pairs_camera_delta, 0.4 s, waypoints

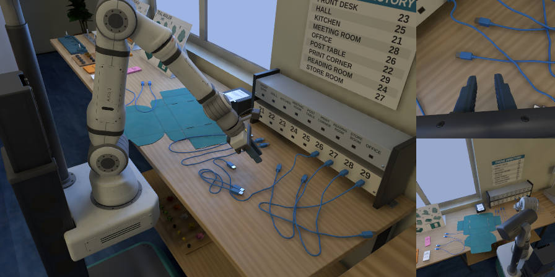R 161 56 1121, 60 68 42, -12 60 -79, 25. Base. Camera 745, 0 -84 -55

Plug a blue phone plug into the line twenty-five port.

position x=-115 y=+30 z=-11 rotation rx=+0.2 ry=+13.4 rz=+24.0 | base forward=+0 left=+0 turn_left=+0.0
